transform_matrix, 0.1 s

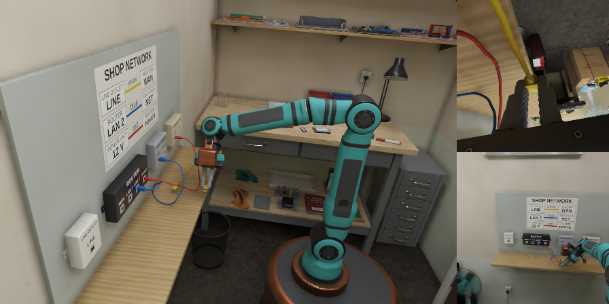R 590 124 50, -2 64 -77, -100 -3 0, 13. Camera 411 1151 713, 9 -89 -44, -99 -13 7
matrix: 0.024 -1.000 -0.020 0.590 -0.765 -0.032 0.643 0.124 -0.643 0.000 -0.766 0.050; gripper: 0.013

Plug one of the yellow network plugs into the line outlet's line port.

matrix: 0.014 -1.000 -0.012 0.568 -0.763 -0.018 0.646 0.123 -0.646 0.000 -0.763 0.103; gripper: 0.000
